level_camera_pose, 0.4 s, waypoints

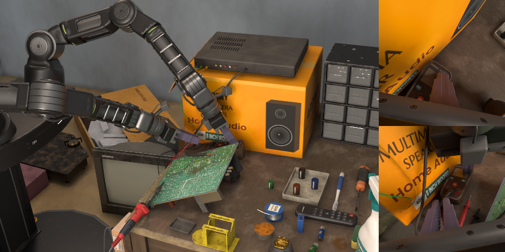R -44 1005 1593, 77 57 30, 40 -6 -91, 9. L 87 1009 1561, 47 88 3, 16 -5 -99, 0. Camera 1785, -3 51 86, 100 6 0
R489751648577557530540494409009 L522752640547588503516495401000

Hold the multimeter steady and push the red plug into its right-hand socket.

R491751647568555549563491423000 L522754640546589503516495401000
